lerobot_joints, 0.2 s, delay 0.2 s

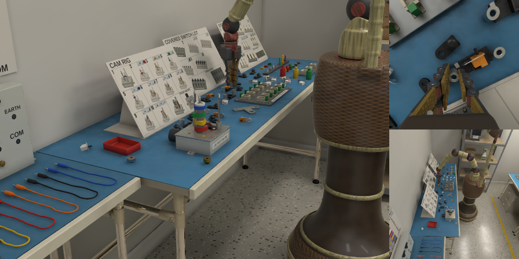R joints 13 35 36 77 0 33 -162, 627 -139 26, -1 0 -100, 53 85 0, 17. Torso joints 281. Base. Camera -128 1924 615, 39 -85 -35, -91 -41 -2
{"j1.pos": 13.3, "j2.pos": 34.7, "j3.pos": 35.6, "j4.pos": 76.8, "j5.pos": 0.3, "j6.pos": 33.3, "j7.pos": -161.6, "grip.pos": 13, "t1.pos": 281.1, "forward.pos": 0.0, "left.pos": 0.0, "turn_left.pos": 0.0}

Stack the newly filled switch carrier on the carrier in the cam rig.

{"j1.pos": 13.0, "j2.pos": 29.7, "j3.pos": 34.5, "j4.pos": 79.5, "j5.pos": 0.3, "j6.pos": 36.7, "j7.pos": -160.9, "grip.pos": 7, "t1.pos": 281.2, "forward.pos": 0.0, "left.pos": -0.1, "turn_left.pos": 0.0}
